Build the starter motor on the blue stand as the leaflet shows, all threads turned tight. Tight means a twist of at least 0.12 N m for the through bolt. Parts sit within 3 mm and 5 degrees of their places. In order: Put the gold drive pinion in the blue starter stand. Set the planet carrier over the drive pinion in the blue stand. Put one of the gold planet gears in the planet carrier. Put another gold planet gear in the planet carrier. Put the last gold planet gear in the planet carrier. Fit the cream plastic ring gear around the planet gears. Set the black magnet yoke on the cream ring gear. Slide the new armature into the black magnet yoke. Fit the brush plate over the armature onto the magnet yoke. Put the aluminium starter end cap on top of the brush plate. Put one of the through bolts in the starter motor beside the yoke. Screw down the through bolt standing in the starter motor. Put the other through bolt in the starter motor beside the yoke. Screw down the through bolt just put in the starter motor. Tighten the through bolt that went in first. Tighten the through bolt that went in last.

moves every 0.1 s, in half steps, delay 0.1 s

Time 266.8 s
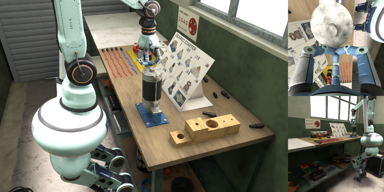C533 R505623500500600500407500536004t500490632i509505633m491505633e434520471

R500502500500592500500
R500502500500612500500
R500502500500616500500
R499502498500618500500
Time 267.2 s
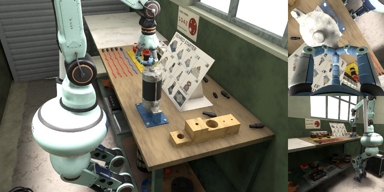C533 R505623500500600500450500587004t500489632i509505633m491505633e434520471

R499502498500618500500
R499502498500616500500
R499502498502618499500t500504498i494497496m506497496
R499502498502620499500t500504497i493496495m507496495
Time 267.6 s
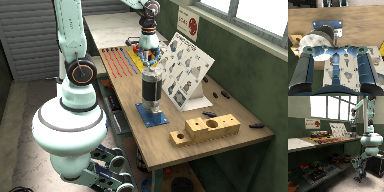C533 R505623500500600500523500597004t500490632i509505633m491505633e434520471

R500502500500620500500t500505497i492496495m508496495
R500502500501616502500i492495494m509495494
R499502498500616500500t500506496i491495493m509495493
R500502500500614500500
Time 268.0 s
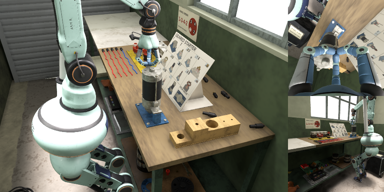C533 R505623500500600500594500533004t500490632i509505633m491505633e434520471

R500502500502616499500t500507495i489494492m511494492
R500502500502620499500
R500502500500616500500t500508495i488493491m512493491
R500502500500616500500
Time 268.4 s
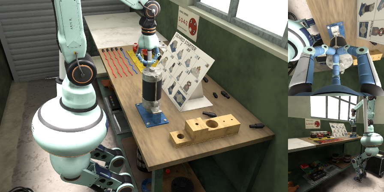C533 R505623500500600500591500458004t500490632i509505633m491505633e434520471

R500502500500618500500t500509493i487493489m513493489
R500502500500616500500
R500502500500616500500t500510493i486492488m515492488
R500502500500616500500i485492487m515492487
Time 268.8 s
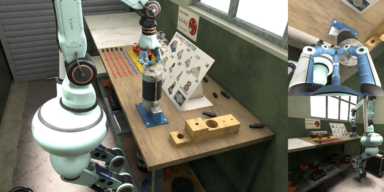C533 R505623499500600500527500404004t500490632i509505633m491505633e434520472

R500502500500618500500t500511492i484491487m516491487
R500502500499616498500
R500502500499606498500t500509494i487493490m513493490
R500500500500568500500t500503498i495497497m505497497
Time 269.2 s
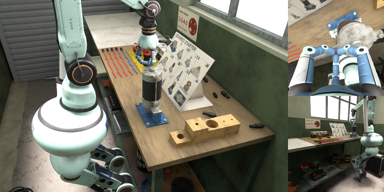C533 R505623499500600500436500423004t500490632i509505633m491505633e434520472

R500498500t500499500i501501500m499500500
R500494500t500497500i503502500m497502500
R500492500500492500500t500496500i504502500m496502500
R500494500500452500500i504502500m496502500
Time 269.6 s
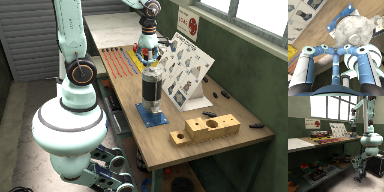C533 R505622499500600500422499437007t500488632i510506633m490506633e434520471

R500498500500410500500
R500500500500390500500m499501500
R500500500500384500500
R500500500500384500500
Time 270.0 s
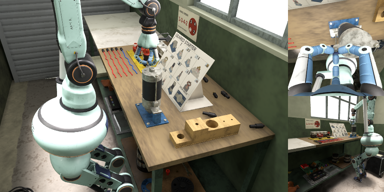C533 R505622500500600500478500402013t500486632i513508633m487507633e434520471

R500500500500384500500
R500500500500386500500
R500500500500386500500
R500500500500384500500
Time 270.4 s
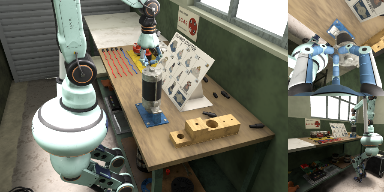C533 R505622500500600500561500421013t500486632i513508633m487507633e433520471

R500500500498386501500
R500500500498384501500
R500500500500382500500
R500500500501386502500
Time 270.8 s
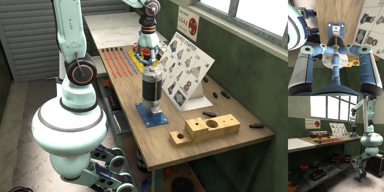C533 R505622500500600500600500496013t500486632i513508633m487507633e433520471

R500500500498386501500
R500500500500386500500
R500500500500384500500
R500500500500384500500
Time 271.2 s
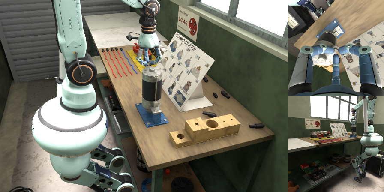C533 R505622500500600500576500565013t500486632i513508633m487507633e433520471

R500500500498384501500
R500500500498384501500
R500500500500386500500
R500500500500384500500
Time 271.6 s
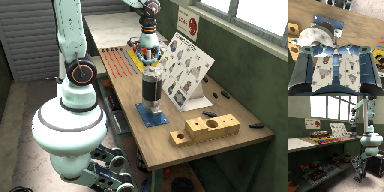C533 R505622500500600500498500600013t500486632i513508633m487507633e433520471

R500502500500384500500
R500506500500384500500
R500508500500392500500t500505500i495497500m505497500
R500506500500434500500
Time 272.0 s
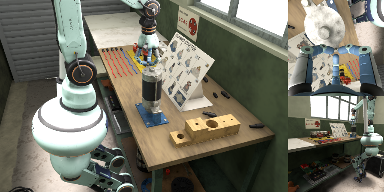C533 R505623500500600500416500555013t500486632i513508633m487507633e434520471

R500504500t500505500
Rt500505500i495497499m505497499
R500502500500500500500t500503498i495497496m505497496
hold
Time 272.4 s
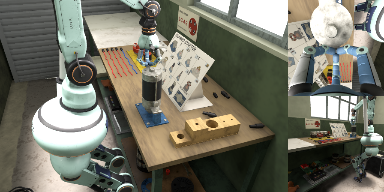C533 R505623500500600500407500537004t500490633i509505634m491505634e434520472

hold
R500502500500550500500m505497496
R500502500500598500500
R500502500500616500500
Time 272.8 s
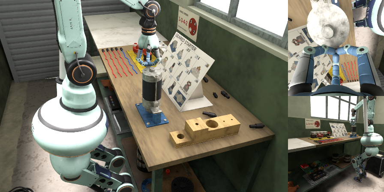C533 R505623500500600500419500558004t500490632i509505633m491505633e434520472

R500502500500616500500
R500502500500616500500
R500502500500618500500
R500502500500618500500t500504497i494497496m506497496
